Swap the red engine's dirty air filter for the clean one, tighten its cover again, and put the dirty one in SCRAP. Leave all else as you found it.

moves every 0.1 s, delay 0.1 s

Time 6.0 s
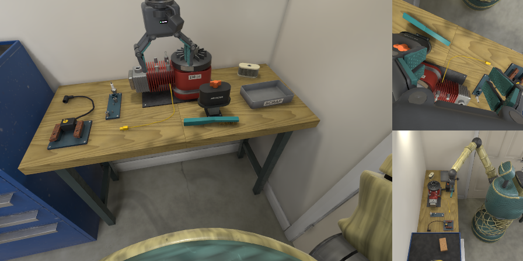C546 R482565375500600500404500471112e587476327

hold
R500492500
R500481500
R500468499
R499458500e502493490
R499453500e501493490
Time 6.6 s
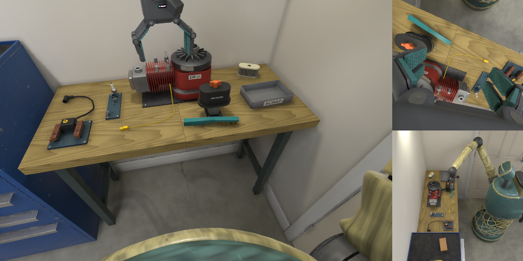C546 R482552375500600500404500471112e588473323

R499454500e499493490
R499461500e497494491
R499471500e497495494
R500484500
R500494500
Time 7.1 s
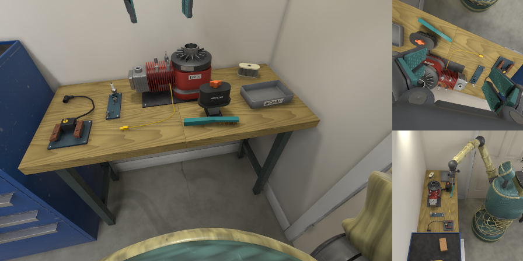C546 R482534375500600500404500471112e588471319

hold
hold
hold
B500500503
B500500510
B500500520
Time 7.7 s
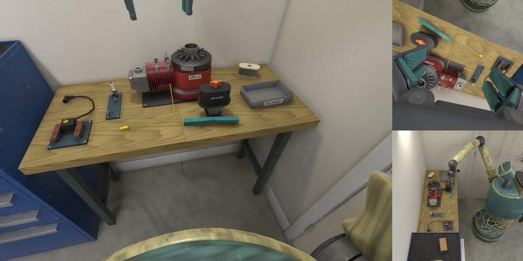C546 R482533375500600500404500471112e588470319

B500500530
R498500500 B500500540
B500500549
R498500500 B500500557
B500500564
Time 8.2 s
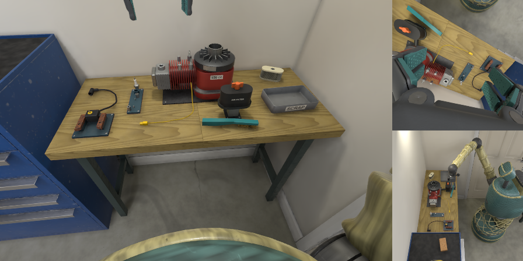C546 R482533375500600500404500471112e587470319

R499500499 B500500570
B500500574
B500500578
R499500500 B500500580
B500500581
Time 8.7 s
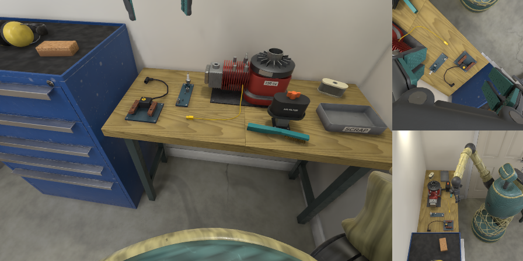C546 R482533375500600500404500471112e587470319

B500500580
B500500578
B500500575
B500500571
B500500565
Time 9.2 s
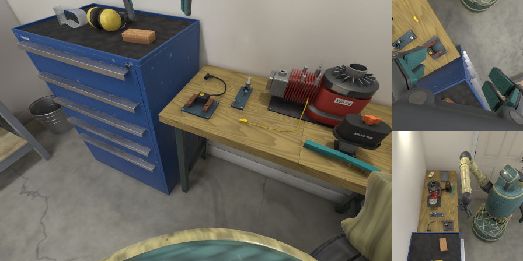C546 R482534375500600500404500471112e587470319

B500500559
B500500551
R501499499 B500500542
B500500532
B500500523
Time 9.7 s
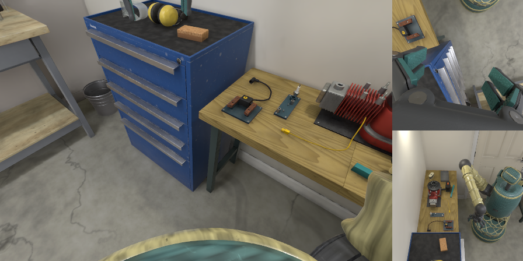C546 R482534375500600500404500471112e587470319

R501500500 B500500513
R502500500
hold
R500500500
hold
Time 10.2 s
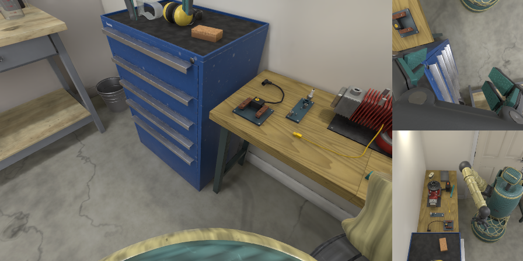C546 R482533375500600500404500471112e588470318

R499500500
hold
hold
hold
hold
B505500500
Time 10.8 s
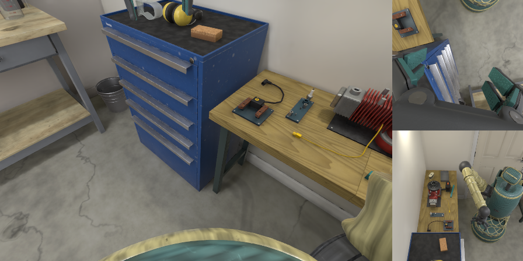C546 R482533375500600500404500471112e588470319

B514500500
B525500500
B536500500
B545500499
B553500499
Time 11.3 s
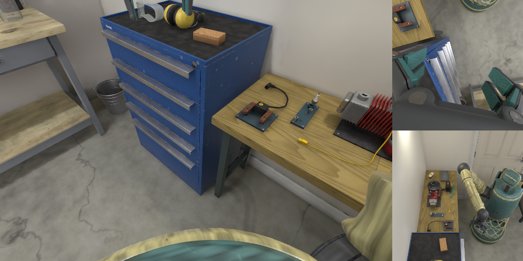C546 R482533375500600500404500471112e588470319

B559500499
B564500500
B566500500
B567500499
B566500499
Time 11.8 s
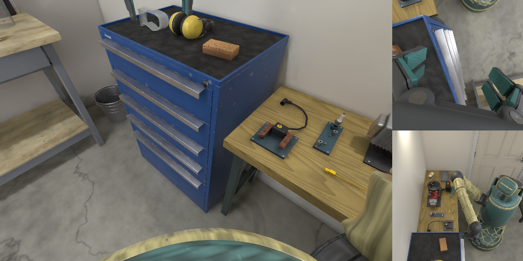C546 R482534375500600500404500471112e588470318

B562500500
B557500500
B550500499
B541500499
B532500500
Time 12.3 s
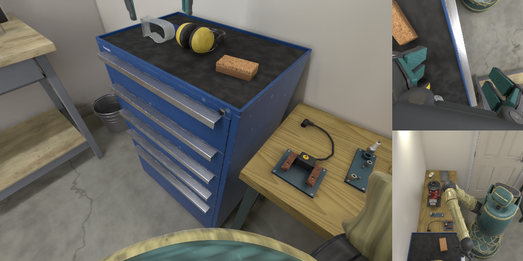C546 R482534375500600500404500471112e587470320

B521500500
B510500500
B502500498
B500500492
B500500485
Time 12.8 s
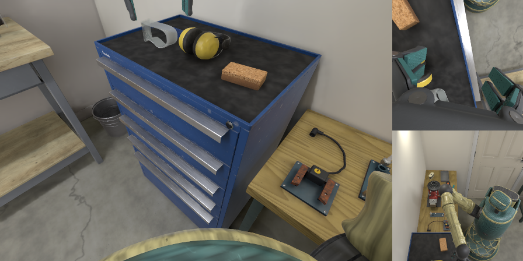C546 R482533375500600500404500471112e588470318

B499500478
R501500500 B499500471
B500500464
B500500457
B500500452
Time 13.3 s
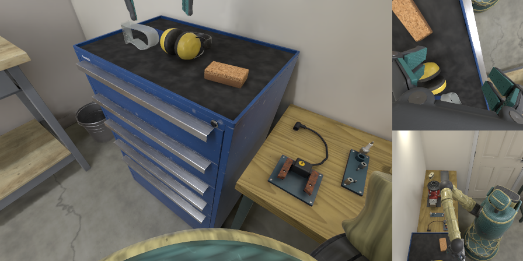C546 R482534375500600500404500471112e590470317

R501499499 B500500447
B500500441
B500500435
B500500431
B500500428
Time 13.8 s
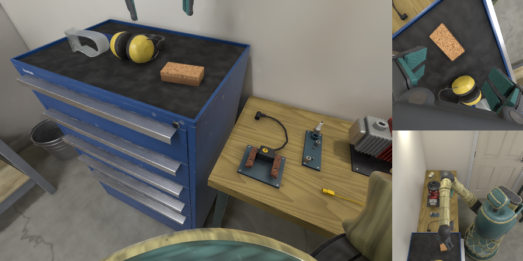C546 R483534375500600500404500471112e588470318

R500500499 B500500424
B500500421
B500500419
R500499500 B500500417
B500500416
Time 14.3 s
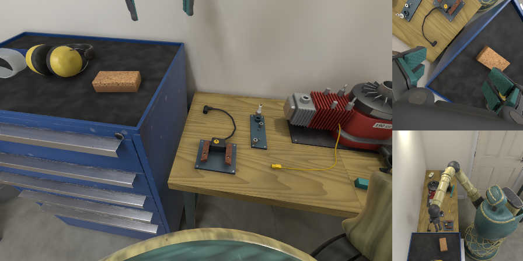C546 R483534375500600500404500471112e588470318

B500500415
B500500415
B500500416
B500500417
B500500419
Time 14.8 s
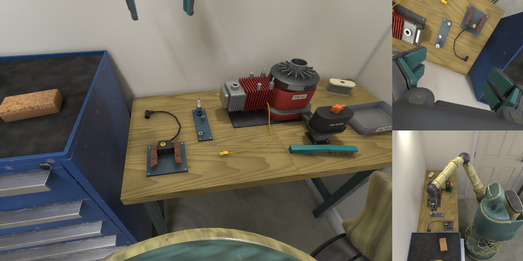C546 R483534375500600500404500471112e591471316

B500500421
B500500424
B500500427
B500500431
B500500435
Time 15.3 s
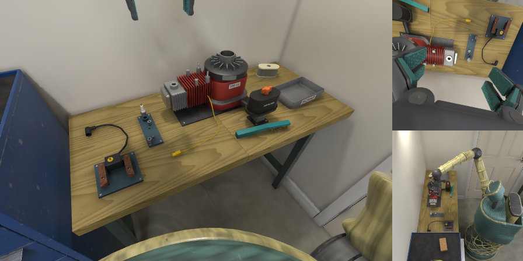C546 R483533375500600500404500471112e588471318

B500500440
R499500499 B500500446
B500500452
R498500500 B500500457
B500500463
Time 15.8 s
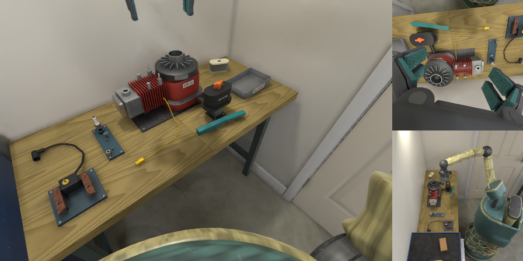C546 R483534375500600500404500471112e588470318

B500500470
B500500477
B500500484
R498500499 B500500491
hold
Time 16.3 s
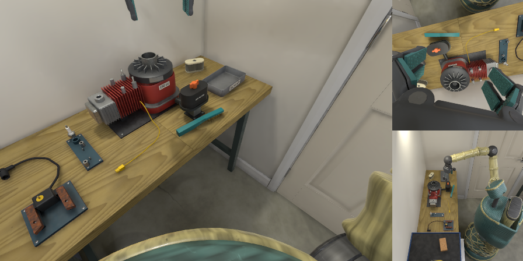C546 R483534375500600500404500471112e588470319

hold
hold
hold
R504508505500508500460
R508518510500516500460
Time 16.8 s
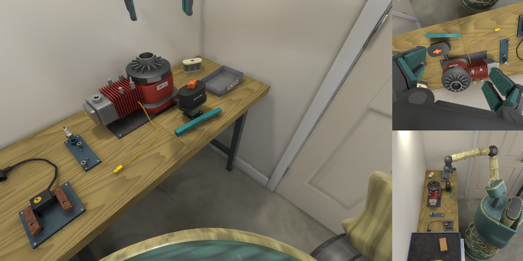C546 R483535376500600500403500476108e588470318

R513528516500524500460
R516534519500530499464e498499499
R517536521500532499500e497499501
R517536522500533500500e495498500
R517535520501532500500e493497499
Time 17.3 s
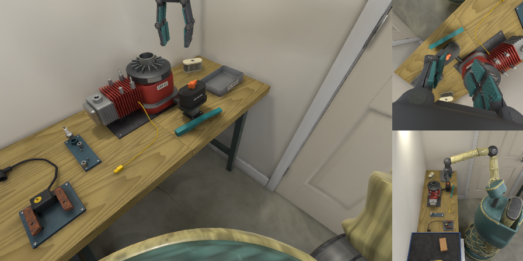C546 R490551385500600499403500523051e586470318

R516533518501530500500e491498500
R512525515501523500500e492498501
R508517510500516500500
R504508504500508500500
R501502501
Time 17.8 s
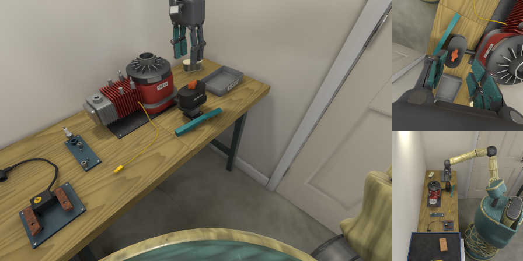C546 R497565393500600499422500563051e582469319

hold
hold
R501510499501501500500
R502520499501502499500
R503529499500504499500e496504507
R503532500500505500500
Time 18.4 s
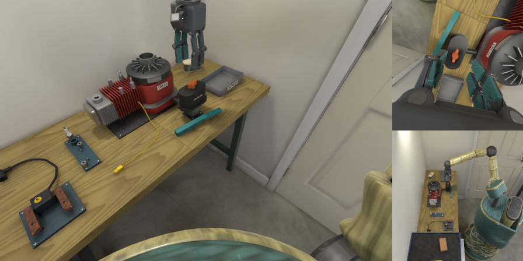C546 R498569393500600501423500564051e581469319

R504528500500504501500
R503519499500502500500
R501509499500501500500
hold
R500500500
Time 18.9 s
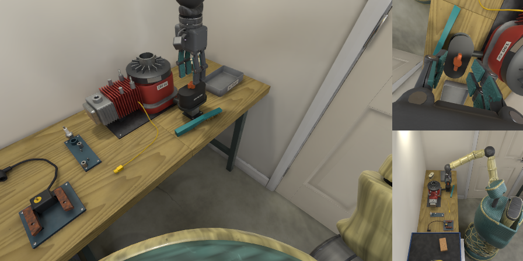C546 R499582393500600500427500569051e579471322

hold
R499501500
R499508499
R500515499e498504507
R500517500e498505508
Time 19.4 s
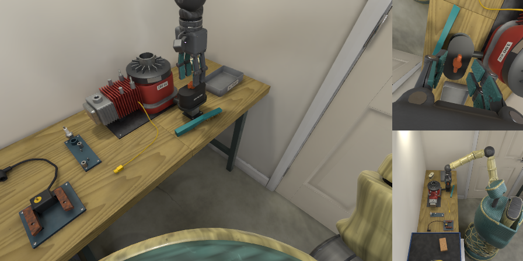C546 R499584393500600500427500569051e579471323

R500515500e498504506
hold
R500502499
hold
R500500500500500500460
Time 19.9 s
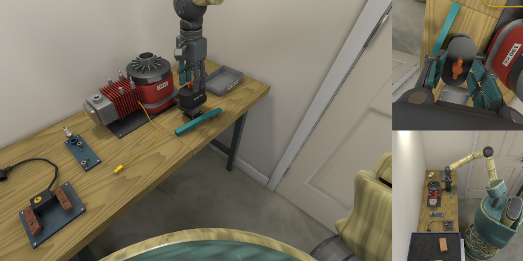C546 R499589393500600500427500569051e578472325

R499500500500500500460
R500500500500500500462
R500500500
hold
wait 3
R500499500500486500500
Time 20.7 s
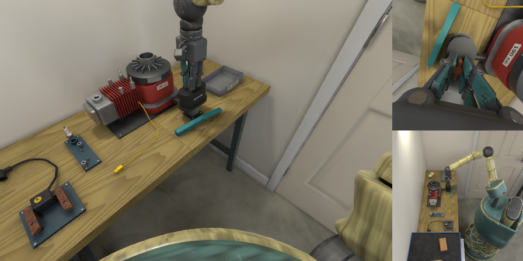C546 R499589393500600500427500569016e578472326

R500499500500471500500e519514511
R500499500500458500500
R500499500500450500500e529525519
R499499500500447500500
R499499500500446501500e527527519
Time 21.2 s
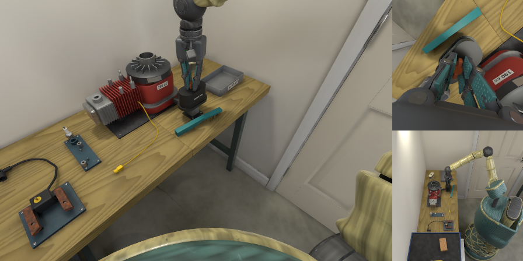C546 R499589393501600500402501518015e588480331

R499499500499446501500
R499499500499446501500e522528517
R499499500500445501500
R499499500500446501500e518527514
R499498500500446501500
